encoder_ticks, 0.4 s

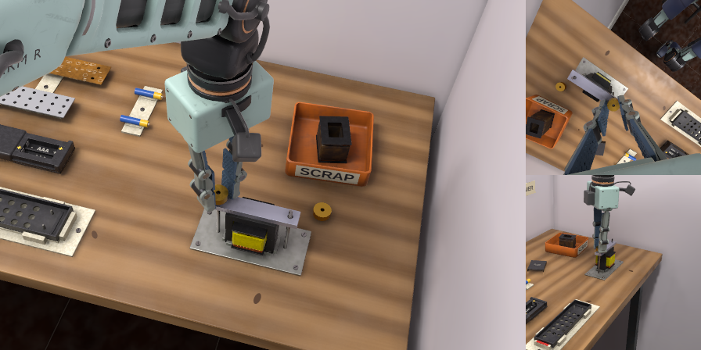R joints 21 28 15 96 -8 58 -64, 528 -85 103, -1 0 -100, -87 49 1, 23. Torso joints 267. Camera 117 -292 727, 57 21 -79, 41 -91 6
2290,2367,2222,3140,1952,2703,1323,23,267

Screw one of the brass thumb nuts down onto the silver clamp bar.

2192,2360,2093,3140,2022,2697,1860,18,267
